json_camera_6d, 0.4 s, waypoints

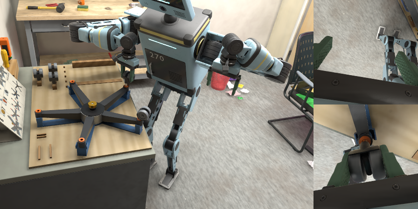R -158 -145 1530, -10 81 58, -80 -41 43, 48. L 287 -77 1280, -9 81 58, -84 -37 39, 110. Base. Camera 930, 9 -81 -58
{"right": {"position": [-0.158, -0.145, 1.530], "rotation": [-0.586, 0.418, -0.694, -0.804, -0.410, 0.432], "gripper": 0.048}, "left": {"position": [0.287, -0.077, 1.280], "rotation": [-0.529, 0.454, -0.717, -0.843, -0.375, 0.385], "gripper": 0.110}, "base": [0.000, 0.000, 0.000]}

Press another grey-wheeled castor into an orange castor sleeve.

{"right": {"position": [-0.159, -0.137, 1.535], "rotation": [-0.586, 0.418, -0.695, -0.804, -0.409, 0.432], "gripper": 0.038}, "left": {"position": [0.287, -0.077, 1.280], "rotation": [-0.529, 0.454, -0.717, -0.844, -0.374, 0.385], "gripper": 0.110}, "base": [0.000, 0.000, 0.000]}
